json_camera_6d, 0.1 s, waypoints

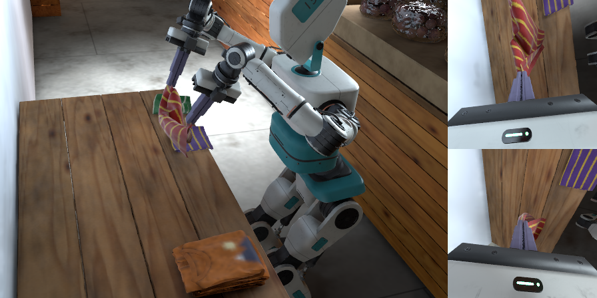R -171 -218 1688, -38 91 19, 84 25 49, 2. L -93 -88 1492, -53 59 61, 84 24 49, 2. Base. Camera 1864, 6 -84 -53
{"right": {"position": [-0.171, -0.218, 1.688], "rotation": [-0.397, -0.341, 0.852, 0.837, 0.245, 0.488], "gripper": 0.002}, "left": {"position": [-0.093, -0.088, 1.492], "rotation": [-0.143, -0.766, 0.627, 0.837, 0.244, 0.489], "gripper": 0.002}, "base": [0.000, 0.000, 0.000]}

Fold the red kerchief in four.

{"right": {"position": [-0.170, -0.218, 1.689], "rotation": [-0.403, -0.344, 0.848, 0.837, 0.237, 0.494], "gripper": 0.003}, "left": {"position": [-0.093, -0.088, 1.493], "rotation": [-0.142, -0.770, 0.622, 0.843, 0.236, 0.484], "gripper": 0.003}, "base": [0.000, 0.000, 0.000]}
